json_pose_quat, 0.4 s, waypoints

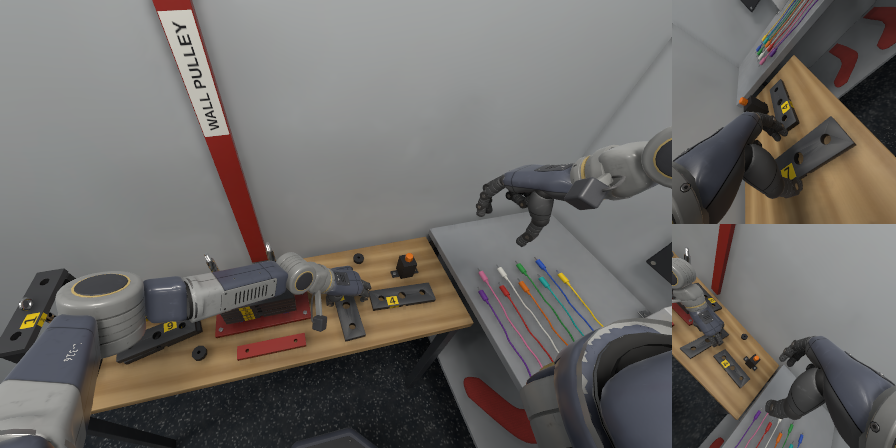R 372 -372 1145, 0 1 -100, 97 26 0, 63, tips 16 7 125, 24 86 126, 6 86 126, -10 40 66, -22 39 59. L 459 -125 808, 15 -3 -99, -3 100 -3, 69, tips 15 -5 124, 24 -89 125, 7 -88 126, -10 -40 66, -22 -39 60. Base. Head -12 48. Camera 110 -19 1509, 66 -14 -74, -22 -98 0
{"right": {"position": [0.372, -0.372, 1.145], "rotation": [0.002, -0.608, -0.794, -0.002], "gripper": 0.063, "thumb": [0.016, 0.007, 0.125], "index": [0.024, 0.086, 0.126], "middle": [0.006, 0.086, 0.126], "ring": [-0.010, 0.040, 0.066], "little": [-0.022, 0.039, 0.059]}, "left": {"position": [0.459, -0.125, 0.808], "rotation": [0.077, -0.018, 0.997, -0.015], "gripper": 0.069, "thumb": [0.015, -0.005, 0.124], "index": [0.024, -0.089, 0.125], "middle": [0.007, -0.088, 0.126], "ring": [-0.010, -0.040, 0.066], "little": [-0.022, -0.039, 0.060]}, "base": [0.000, 0.000, 0.000], "head": [-0.217, 0.832]}

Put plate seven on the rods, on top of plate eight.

{"right": {"thumb": [0.015, 0.007, 0.125], "little": [-0.021, 0.039, 0.059]}, "left": {"position": [0.460, -0.123, 0.775], "gripper": 0.068, "thumb": [0.015, -0.004, 0.124], "little": [-0.021, -0.039, 0.059]}}
